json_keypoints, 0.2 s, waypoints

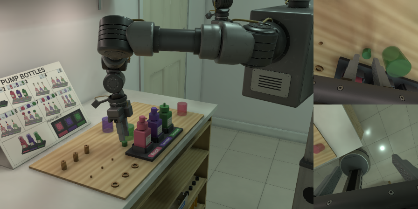R 489 -311 298, 0 0 -100, 0 -100 0, 110. L 501 349 54, -13 -5 -99, 37 -93 0, 29. Base. Camera -285 1118 595, 59 -72 -36, -77 -63 0
{"right": {"points": [488.6, -311.2, 418.4, 488.6, -246.1, 298.4, 488.5, -376.1, 298.4]}, "left": {"points": [516.9, 354.8, 172.5, 510.2, 326.0, 53.6, 492.4, 371.3, 53.6]}, "base": [0.0, 0.0, 0.000]}

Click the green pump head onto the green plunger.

{"right": {"points": [488.6, -311.5, 418.3, 488.6, -246.4, 298.3, 488.5, -376.4, 298.3]}, "left": {"points": [517.7, 354.0, 168.3, 511.0, 325.3, 49.5, 493.3, 370.5, 49.5]}}
